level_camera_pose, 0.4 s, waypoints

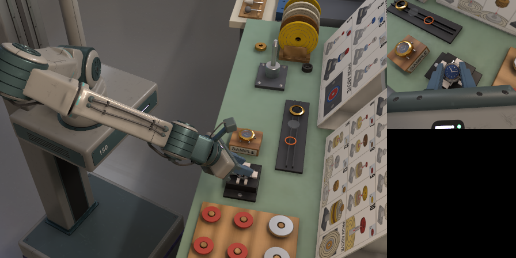R 103 886 801, 67 69 28, 39 -1 -92, 30. Camera 1823, -1 69 73, 100 2 0
R526721450567569528539499408030

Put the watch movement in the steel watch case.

R526721450567569528539499408042
